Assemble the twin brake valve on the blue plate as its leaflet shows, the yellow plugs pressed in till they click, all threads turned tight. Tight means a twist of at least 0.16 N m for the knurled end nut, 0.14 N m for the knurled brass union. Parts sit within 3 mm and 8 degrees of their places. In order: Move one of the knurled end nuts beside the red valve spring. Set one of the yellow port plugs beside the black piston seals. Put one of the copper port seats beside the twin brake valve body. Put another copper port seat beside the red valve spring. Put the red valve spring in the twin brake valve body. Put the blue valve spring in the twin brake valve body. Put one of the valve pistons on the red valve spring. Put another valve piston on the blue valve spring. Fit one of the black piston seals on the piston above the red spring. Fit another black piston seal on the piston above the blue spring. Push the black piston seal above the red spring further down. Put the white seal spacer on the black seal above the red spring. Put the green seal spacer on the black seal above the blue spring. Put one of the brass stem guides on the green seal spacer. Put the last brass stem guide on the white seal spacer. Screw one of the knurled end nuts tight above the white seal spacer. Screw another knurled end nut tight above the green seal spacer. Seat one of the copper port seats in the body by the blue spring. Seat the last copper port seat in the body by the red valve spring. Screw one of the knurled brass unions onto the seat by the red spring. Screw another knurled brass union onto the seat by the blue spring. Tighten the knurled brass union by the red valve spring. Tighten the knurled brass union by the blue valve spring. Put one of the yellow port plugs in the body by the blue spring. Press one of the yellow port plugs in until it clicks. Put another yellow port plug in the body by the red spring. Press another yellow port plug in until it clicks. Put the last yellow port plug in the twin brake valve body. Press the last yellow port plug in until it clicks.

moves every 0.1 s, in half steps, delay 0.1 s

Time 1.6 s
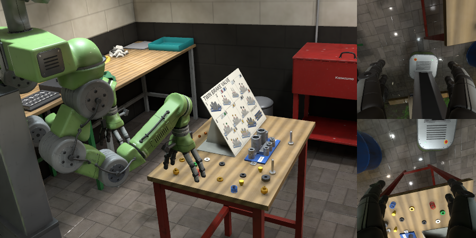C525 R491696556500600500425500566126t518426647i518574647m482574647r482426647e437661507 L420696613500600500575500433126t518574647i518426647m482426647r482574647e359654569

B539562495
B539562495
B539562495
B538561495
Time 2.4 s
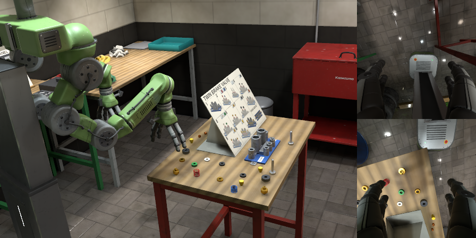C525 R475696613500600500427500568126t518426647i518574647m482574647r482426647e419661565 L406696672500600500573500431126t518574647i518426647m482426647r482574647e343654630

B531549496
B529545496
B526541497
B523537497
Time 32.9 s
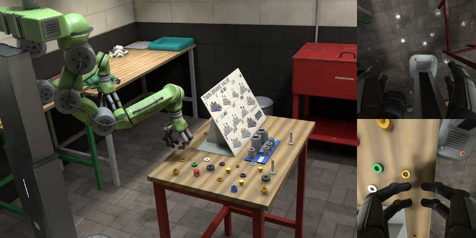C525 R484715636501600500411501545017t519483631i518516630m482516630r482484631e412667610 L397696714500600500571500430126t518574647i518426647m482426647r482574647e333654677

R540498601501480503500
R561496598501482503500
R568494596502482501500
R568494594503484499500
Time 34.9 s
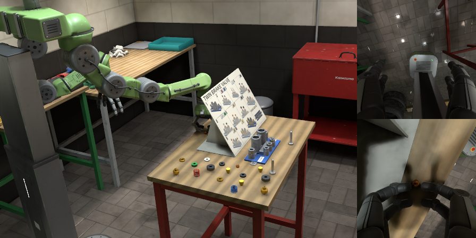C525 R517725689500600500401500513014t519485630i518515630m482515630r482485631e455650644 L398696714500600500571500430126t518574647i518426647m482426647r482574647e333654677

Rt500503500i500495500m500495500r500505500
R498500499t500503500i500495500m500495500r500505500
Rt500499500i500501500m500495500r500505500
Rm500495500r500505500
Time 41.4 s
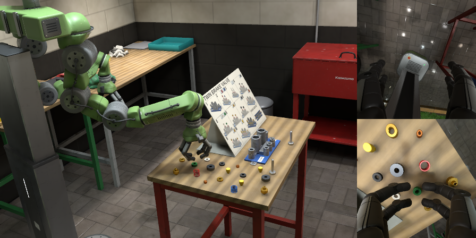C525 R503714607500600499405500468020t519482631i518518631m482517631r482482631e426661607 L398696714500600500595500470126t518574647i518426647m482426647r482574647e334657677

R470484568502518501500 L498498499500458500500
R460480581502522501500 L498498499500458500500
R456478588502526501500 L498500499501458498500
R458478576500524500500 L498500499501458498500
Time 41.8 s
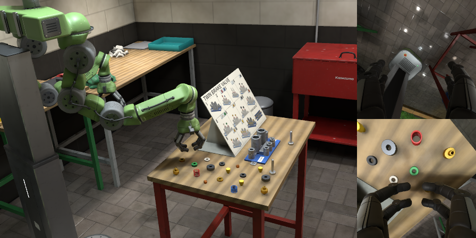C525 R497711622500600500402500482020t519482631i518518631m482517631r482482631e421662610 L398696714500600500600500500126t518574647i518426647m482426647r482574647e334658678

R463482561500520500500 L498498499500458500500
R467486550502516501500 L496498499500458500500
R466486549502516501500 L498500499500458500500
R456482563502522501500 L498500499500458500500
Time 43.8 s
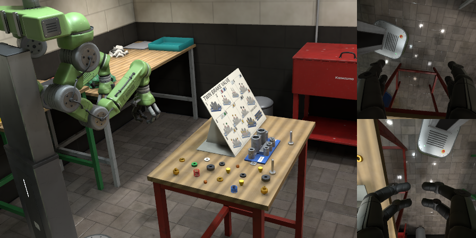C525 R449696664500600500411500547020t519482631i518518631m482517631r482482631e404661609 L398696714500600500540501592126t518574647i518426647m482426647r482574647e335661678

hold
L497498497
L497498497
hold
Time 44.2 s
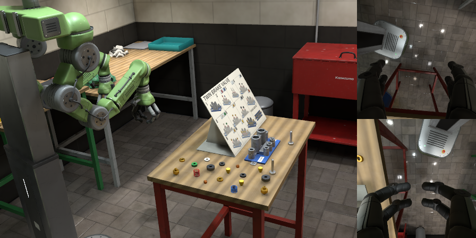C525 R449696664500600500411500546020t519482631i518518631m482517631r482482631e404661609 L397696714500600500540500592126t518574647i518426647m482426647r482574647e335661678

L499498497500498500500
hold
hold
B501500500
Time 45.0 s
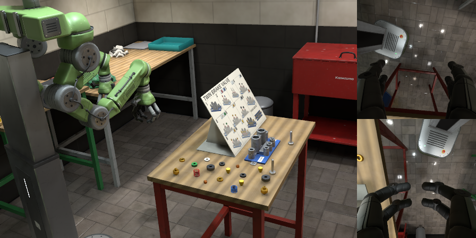C525 R450695665500600500411500546020t519482631i518518631m482517631r482482631e404661610 L398695714500600500540500592126t518574647i518426647m482426647r482574647e336661680

L501502504500500500500 B524507497
B529508496
B533510495
B537511495
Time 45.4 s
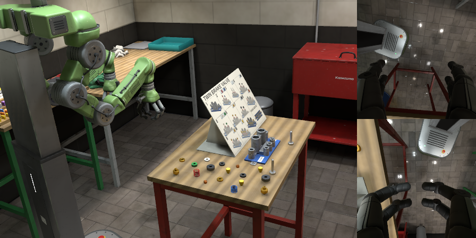C525 R455695673500600500412500547020t519482631i518518631m482517631r482482631e409661619 L403696723500600500541500591126t518574647i518426647m482426647r482574647e341661689

B540512495
B544513495
B547515494
B551516493
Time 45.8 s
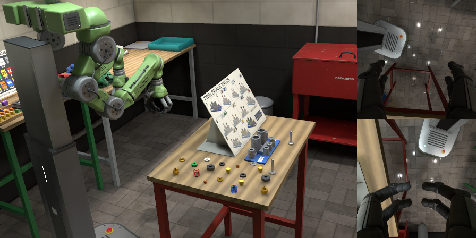C525 R464695688500600500413500549020t519482631i518518631m482517631r482482631e417661634 L414696738500600500542500591126t518574647i518426647m482426647r482574647e351661705

B554516493
B556517493
B558517492
B560518491
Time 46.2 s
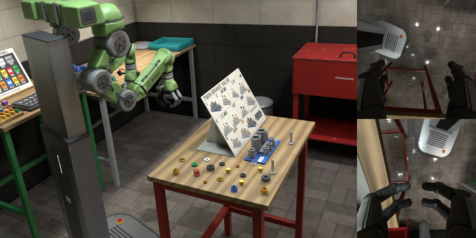C525 R477696707500600500414500550020t519482631i518518631m482517631r482482631e429661654 L427696759500600500544500590126t518574647i518426647m482426647r482574647e363661726

B561518492
B562519492
B563519492
B564519491
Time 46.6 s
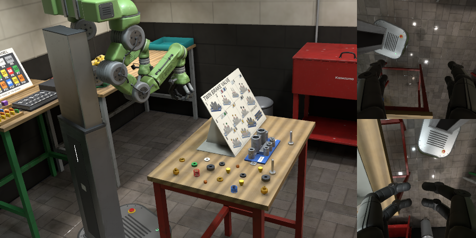C525 R492696728500600500415500553020t519482631i518518631m482517631r482482631e442661676 L443696781500600500546500589126t518574647i518426647m482426647r482574647e379661750

B564519492
B563519492
B562519492
B561518491
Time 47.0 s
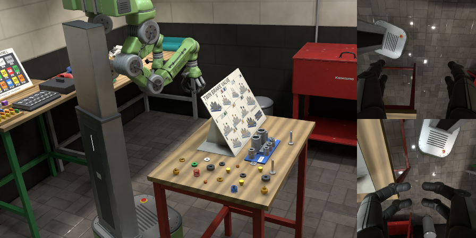C525 R508696750500600500416500555020t519482631i518518631m482517631r482482631e457661699 L461696804500600500548500588126t518574647i518426647m482426647r482574647e396661775

B560518492
B558517492
B556517493
B553516493
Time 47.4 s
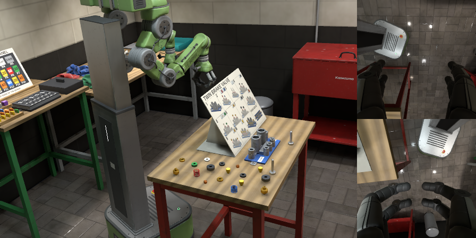C525 R524696770500600500418500557020t519482631i518518631m482517631r482482631e472661720 L478696825500600500550500586126t518574647i518426647m482426647r482574647e412661798

B550515494
B547514494
B544513494
B540512494
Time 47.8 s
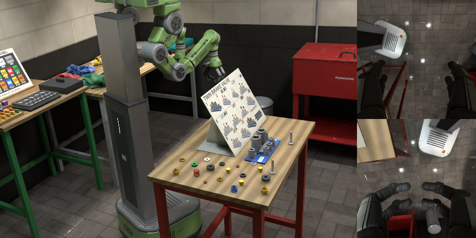C525 R538696787500600500419500558020t519482631i518518631m482517631r482482631e484661738 L493696843500600500552500585126t518574647i518426647m482426647r482574647e426661816

B535511495
B531510496
B527508497
B523507497
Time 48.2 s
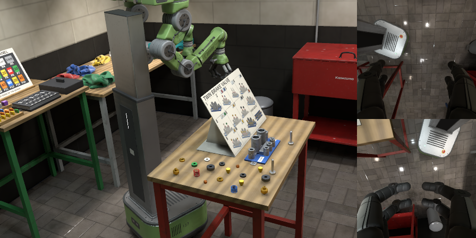C525 R548696799500600500420500560020t519482631i518518631m482517631r482482631e494661751 L504696856500600500553500585126t518574647i518426647m482426647r482574647e437661830

B518506497
B513504498
B508502499
B504501500
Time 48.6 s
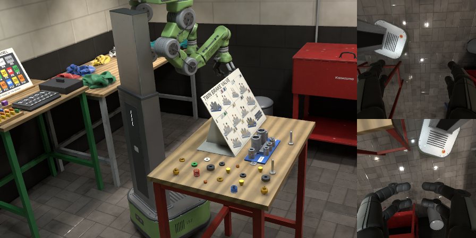C525 R553696805500600500420500560020t519482631i518518631m482517631r482482631e499661757 L510696862500600500554500584126t518574647i518426647m482426647r482574647e442661837

hold
hold
hold
hold
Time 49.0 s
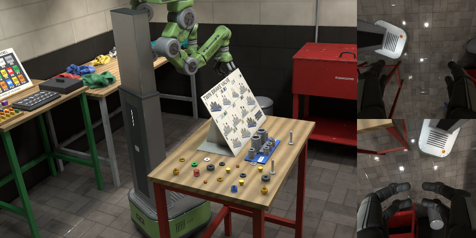C525 R553696805500600500420500560020t519482631i518518631m482517631r482482631e499661758 L510696862500600500554500584126t518574647i518426647m482426647r482574647e443661838

hold
B501500499
B504501496
B508503492
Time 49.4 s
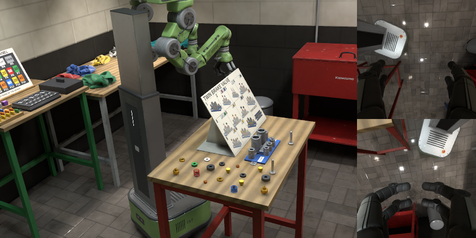C525 R554696805500600500420500560020t519482631i518518631m482517631r482482631e499661758 L510696863500600500554500584126t518574647i518426647m482426647r482574647e443661838

B512504488
B517505484
B522507479
B527508474
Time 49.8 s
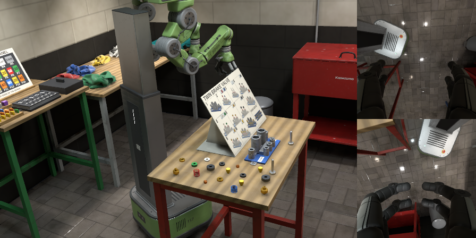C525 R557695805500600500422500563020t519482631i518518631m482517631r482482631e502661761 L516695864500600500557500582126t518574647i518426647m482426647r482574647e448661842

B530509470
B534510467
B538511463
B542512459
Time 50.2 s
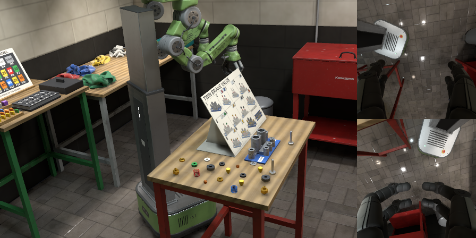C525 R567696807500600500428500569020t519482631i518518631m482517631r482482631e508661767 L531696869500600500564500577126t518574647i518426647m482426647r482574647e461661853

B545513456
B548514453
B551514450
B554514447
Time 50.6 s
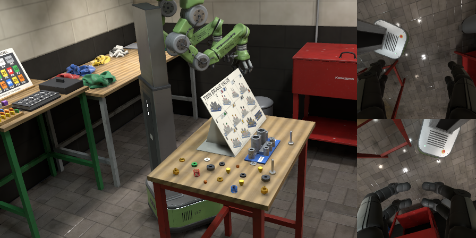C525 R581695807500600500438500578020t519482631i518518631m482517631r482482631e517661775 L554696874500600500573500568126t518574647i518426647m482426647r482574647e483661867

B557515445
B559516443
B560517441
B562517439
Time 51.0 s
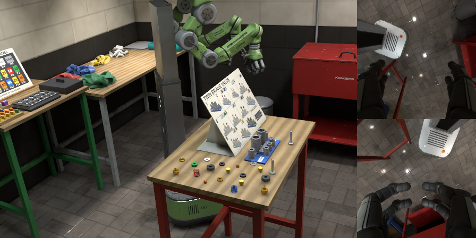C525 R600695805500600500451500587020t519482631i518518631m482517631r482482631e531661784 L583696875500600500584500555126t518574647i518426647m482426647r482574647e512661880

B564517438
B565517438
B565517437
B565517436
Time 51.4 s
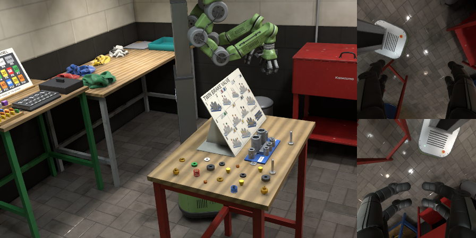C525 R620695799500600500468500595020t519482631i518518631m482517631r482482631e549661791 L617696871500600500592500539126t518574647i518426647m482426647r482574647e547661888

B565517437
B565517437
B564517437
B563517438
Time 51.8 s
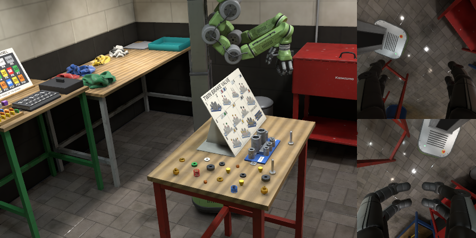C525 R639696789500600500487500599020t519482631i518518631m482517631r482482631e567661794 L649696860500600500598500520126t518574647i518426647m482426647r482574647e585661890

B562517440
B560516442
B558515443
B556515446
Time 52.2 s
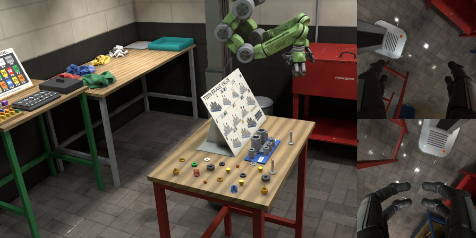C525 R655696776500600500505500600020t519482631i518518631m482517631r482482631e585661794 L678696844500600500600500502126t518574647i518426647m482426647r482574647e620661885

B554515448
B551514451
B547513454
B543513457
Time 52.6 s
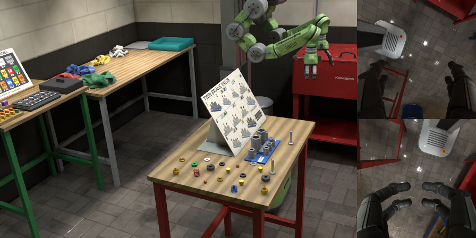C525 R667696762500600500521500598020t519482631i518518631m482517631r482482631e601661791 L700696825500600500599500486126t518574647i518426647m482426647r482574647e649661876

B540512460
B537511464
B533509468
B529508472
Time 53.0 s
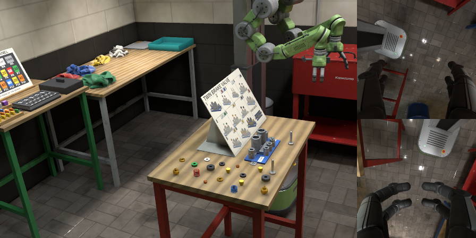C525 R674696751500600500533500594020t519482631i518518631m482517631r482482631e612661788 L715696809500600500597500474126t518574647i518426647m482426647r482574647e671661866

B525507475
B520507480
B516505484
B511504489
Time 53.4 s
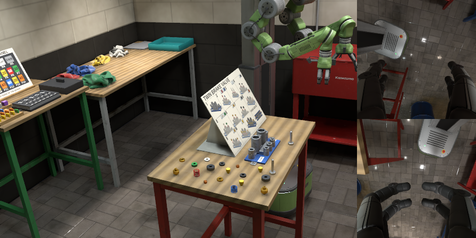C525 R678696743500600500540500592020t519482631i518518631m482517631r482482631e619661785 L723696798500600500594500467126t518574647i518426647m482426647r482574647e683661858

B507502493
hold
B503501498
B505503495
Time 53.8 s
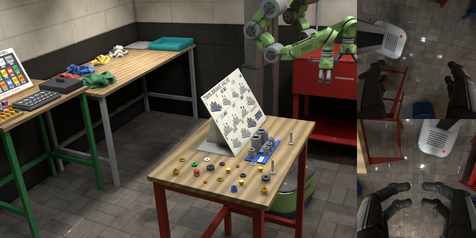C525 R679696740500600500542500591020t519482631i518518631m482517631r482482631e621661783 L726696795500600500594500465126t518574647i518426647m482426647r482574647e687661856

B509504490
B512506487
B516508483
B520509480
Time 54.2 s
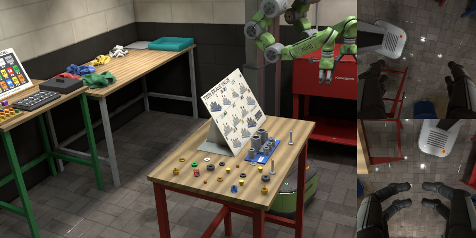C525 R679695739500600500544500590020t519482631i518518631m482517631r482482631e623661783 L727695792500600500593500463126t518574647i518426647m482426647r482574647e691661853

B523510476
B526512473
B529514469
B532515466
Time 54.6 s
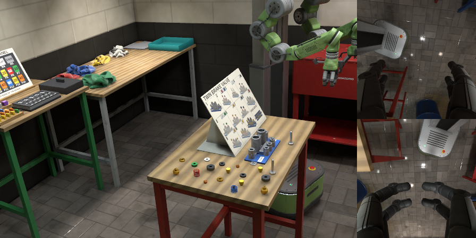C525 R683696732500600500550500586020t519482631i518518631m482517631r482482631e630661781 L735696782500600500590500456126t518574647i518426647m482426647r482574647e702661846

B536516462
B539517459
B542518457
B544520454
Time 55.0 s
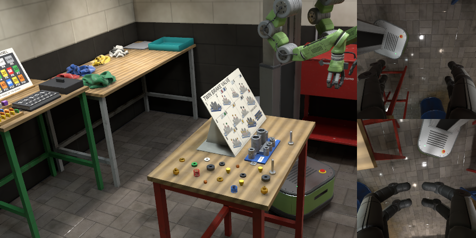C525 R687695723500600500560500580020t519482631i518518631m482517631r482482631e640661776 L744696767500600500584500446126t518574647i518426647m482426647r482574647e719661833

B547521451
B549522448
B552522446
B554523444
